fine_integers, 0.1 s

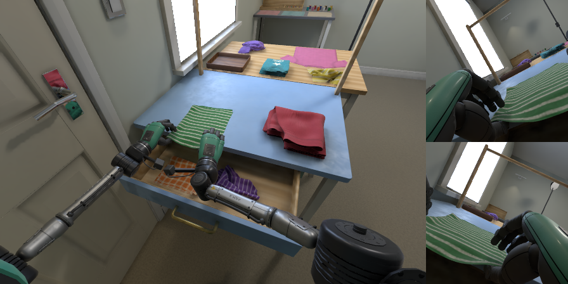R 623 182 797, 73 22 -64, 67 -6 74, 30, tips 15 24 125, 21 70 125, 4 69 126, -12 69 122, -28 72 109. L 643 326 796, 73 -20 -65, -66 1 -75, 18, tips 15 -29 124, 21 -61 125, 4 -62 125, -12 -58 122, -28 -61 110. Base. Head 14 36. Camera 150 22 1277, 69 20 -69, 24 -97 -4
62298,18172,79688,17537,18180,10244,2993,1513,2441,12462,2085,6952,12549,400,6915,12554,-1248,6937,12204,-2784,7184,10947,64294,32575,79610,-16850,18540,-9697,1774,1524,-2906,12360,2090,-6111,12503,393,-6248,12476,-1234,-5792,12166,-2794,-6051,10954,0,0,0,2484,6209

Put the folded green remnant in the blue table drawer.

62362,18105,79797,17535,18180,10244,2970,1521,2444,12466,2082,6942,12466,399,6907,12558,-1245,6944,12200,-2779,7204,10947,64350,32589,79626,-16848,18538,-9698,2959,1525,-2415,12489,2089,-6911,12542,395,-6895,12557,-1233,-6490,12089,-2782,-7074,10941,-11,-1,0,2481,6206
